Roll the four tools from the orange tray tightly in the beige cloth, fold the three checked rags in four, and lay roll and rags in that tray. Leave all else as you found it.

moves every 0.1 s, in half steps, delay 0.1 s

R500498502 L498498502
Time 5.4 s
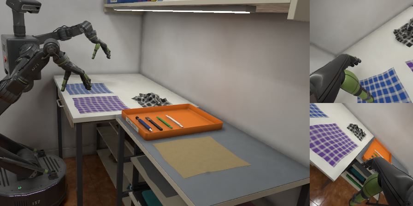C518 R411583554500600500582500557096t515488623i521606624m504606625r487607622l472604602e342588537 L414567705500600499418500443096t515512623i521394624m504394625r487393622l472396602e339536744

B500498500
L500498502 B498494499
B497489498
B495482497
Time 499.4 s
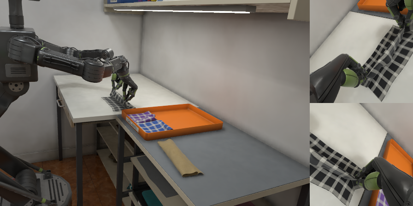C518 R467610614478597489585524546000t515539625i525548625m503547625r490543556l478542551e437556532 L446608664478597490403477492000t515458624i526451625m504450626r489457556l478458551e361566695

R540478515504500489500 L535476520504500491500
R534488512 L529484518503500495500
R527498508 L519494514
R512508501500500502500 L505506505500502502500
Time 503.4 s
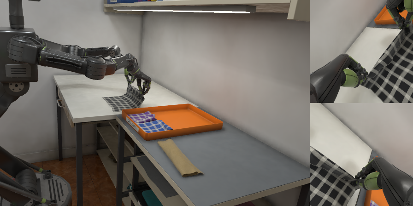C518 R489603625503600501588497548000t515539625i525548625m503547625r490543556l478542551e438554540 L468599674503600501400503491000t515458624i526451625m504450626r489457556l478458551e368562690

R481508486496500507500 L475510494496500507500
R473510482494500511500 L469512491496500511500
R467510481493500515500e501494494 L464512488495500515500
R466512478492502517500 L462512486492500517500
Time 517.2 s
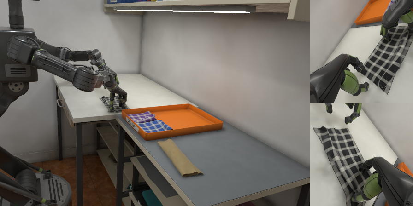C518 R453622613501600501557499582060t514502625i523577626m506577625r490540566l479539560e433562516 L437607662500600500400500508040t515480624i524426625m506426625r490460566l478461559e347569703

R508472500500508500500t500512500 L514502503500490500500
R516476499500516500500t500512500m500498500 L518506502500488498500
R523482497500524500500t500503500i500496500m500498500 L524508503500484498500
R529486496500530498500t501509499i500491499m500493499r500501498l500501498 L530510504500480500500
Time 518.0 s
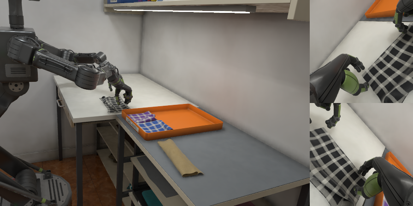C518 R463615612501600500580499560032t515522624i523568625m506570625r490540565l479540559e435560520 L448611663500600500401500483039t515480624i524427625m506427625r490460566l478461559e357572695

R525490497500528498500 L526506504500480498500
R519492498500520500500 L518504504500486498500
R511494498500512500500 L510502502500492500500
hold
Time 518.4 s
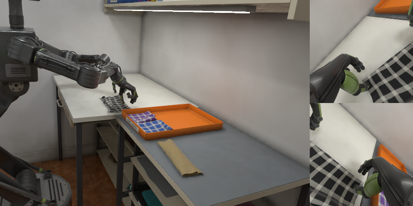C518 R469614612501600500589499545037t515521624i523573625m506573625r490540566l478539559e435560523 L453613664501600500404501472039t515480624i524427625m506427625r490460566l478461559e360572692

hold
hold
R498506500500500500500 L498506502
R498516500500500502500 L496516501
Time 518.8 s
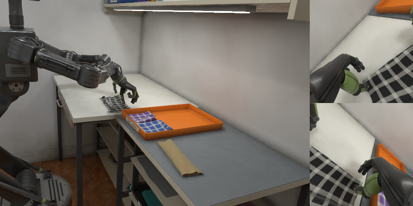C518 R469614611501600500590499543037t515521624i523573625m506574625r490540566l478539559e435560523 L453614664500600500404500470039t515480624i524427625m506427625r490460566l478461559e361573692

R498526500 L494526499500500502500
R498530500498500502500 L494528499499500504500
R498528498 L495526497e503504497
R498520500500500502500 L496518499
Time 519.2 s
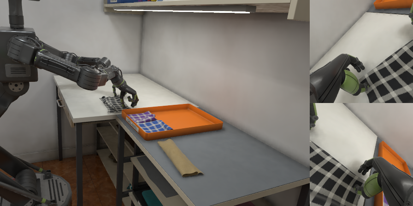C518 R469620611499600499590501543037t515521624i523573625m506574625r490540566l478539559e435562524 L453619664498600500404498470039t515480624i524427625m506427625r490460566l478461559e360574691

R498512500 L498510500500500500500
R498506500 L498506500
L498504500
hold
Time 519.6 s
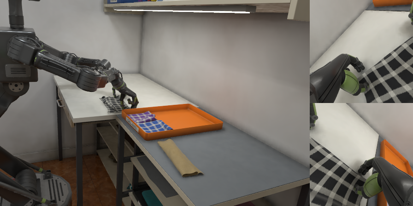C518 R469623611498600499590502543037t515521624i523573625m506574625r490540566l478539559e434564524 L452622664498600500404498470039t515480624i524427625m506427625r490460566l478461559e360575691

Rt500499500
hold
Rt499504500i500495500m500496500 Lt500495500i500505500m500505500
R498500500
Ri500495500 Li500505500
Rt500503500i500495500m500496500 L498500500t500496500i500505500m500505500
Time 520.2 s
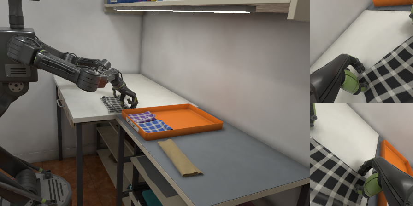C518 R469623611498600499590502543031t515524624i523569625m506570625r490540566l478539559e434564525 L452622664498600500404498470031t515477624i524431625m506431625r490460566l478461559e360575691

Rt500503500i500495500m500496500 Lt500496500i500505500
Rt500503500i500495500 Lt500496500i500505500m500505500
Rt500504500i500495500m500496500 Lt500495500i500505500m500505500
Ri500495500m500496500 Lt500495500i500505500m500505500
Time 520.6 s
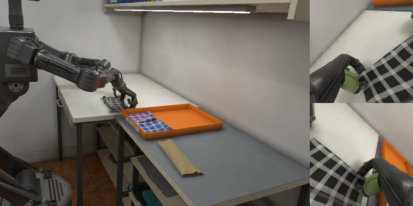C518 R469623611498600499590502543024t515526624i523563625m506566625r490540566l478539559e434564525 L452622664498600500404498470023t515474624i524437626m506436625r490460566l478461559e360575691

Rt500504500i500495500m500496500 Lt500495500i500506500m500505500
Rt500504500i500494500m500496500 Lt500495500i500506500m500505500
Rt500505500i500494499m500496500 Lt500494500i500506500m500505500
Rt500505500i500494499m500496500 Lt500494500i500506500m500505500
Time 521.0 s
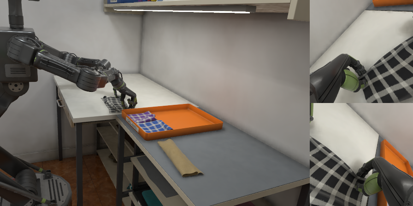C518 R469623611498600499590502543016t515529624i524558626m506561625r490540566l478539559e434564525 L452622664498600500404498470012t515469625i524443626m506442625r490460566l478461559e360575691

Rt500505500i500494500m500496500 Lt500494500i500507500m500505500
Rt500506500m500496500 Lt500492500i500507499m500506500
Rt501506500i500495500m500496501 Lt500492499i499507498m500507499
R498502500t501507499i500494498m500495500 Lt500496499m500507499
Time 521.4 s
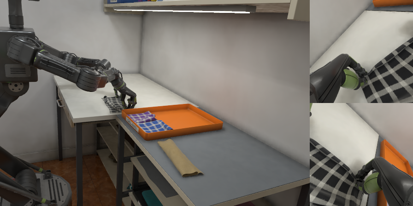C518 R469623611498600499590502543006t515533625i524552626m506556625r490540566l478539559e434564525 L453621664498600500404498470004t514466626i525449626m507446627r490460566l478461559e360575691

Rt500508499m500495500 Lt501492498i499503499m500504498
Rt500508499m500494499 Lt502484496i498506498m499506497r500500499l500500499
Rt500503499m500494499 Lt502476492i497509496m499509494r500500497l501500497
Rm500493499 Lt503473490i496512495m498512493
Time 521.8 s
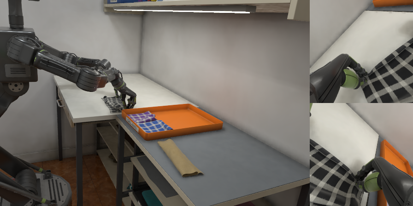C518 R469623611498600499590502543002t515534626i525549625m507553626r490540566l478539559e434564525 L453622664498600500404498470000t515463625i525450626m507447626r490460565l479461558e360575691

Rt501510498i498499500m499496498 Lr500500497
Rt502518495i497496499m499494496r500500498l500500498 Lr500500497l501500498
Rt502526492i496492497m499491494r500500497l501500497 Ll500500498
Rt503525490i497490496m499490494 Lr500500497l500500498
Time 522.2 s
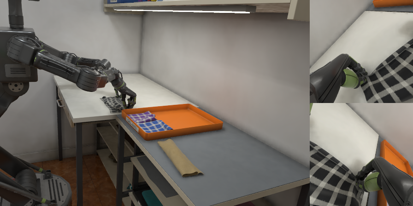C518 R469622611499600499590502543000t514537625i523549625m507551626r490540565l479539558e434564525 L453621664499600499404499470000t514462625i525450626m505449625r491460561l479461555e360575691

Rr500500497l501501497 Lr499500497l500500498
Rt503524491r500500497 Ll500499498
Rl500500498 Lr500499497l500499498
Rm499489495r500500497l500500498 Lr500499498l500499498
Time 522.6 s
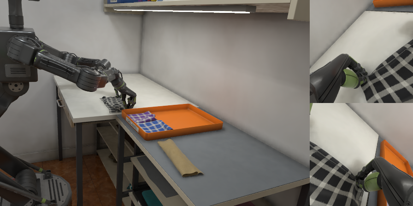C518 R469622611499600500590501543000t514537625i524549625m506552626r490540561l479540555e434564525 L453621664499600499404499470000t514462625i525450626m505449625r490460559l479460553e360575691

R496500499l500500498 L496502501
R496496499m499489494r500500497l500501498 L494496501r500499499l500499499
R494486499500500498500i497490496r500501498l500501498 L492488498
R494476499 L490476498500500498500r500498499l500499499
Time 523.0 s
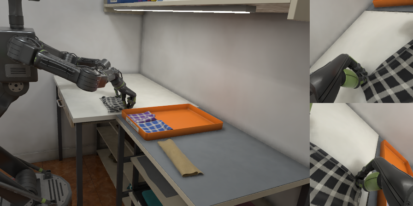C518 R469622611498600499590502543000t515537625i524549625m508552626r491540559l479541553e434564525 L452621664498600499404498470000t514462625i525449626m505449625r490459557l478459552e360575691

R490464498500500498500r499501499e505480495 L486464497
R484456497500498498500t502525490m497488494r499501499l500501499 L480458498500498498500
R478450495500496498500i496490496 L474452496
R475448494500496500500r500501499 L469448493502496500500r499499500
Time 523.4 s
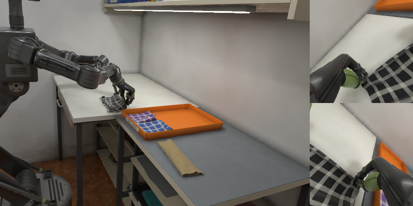C518 R466615611500600500590500544000t515537625i525549625m508552626r490541557l478542551e435561523 L449614663500600500405500470000t513461625i525451625m505449625r490457556l478458551e359573693

R473446494500496500500r500501499 L465444492
R471446494500496500500 L463444492500498500500
R468444495500496500500r500502499 L461444492500498500500
R464444494 L459446491e492474517
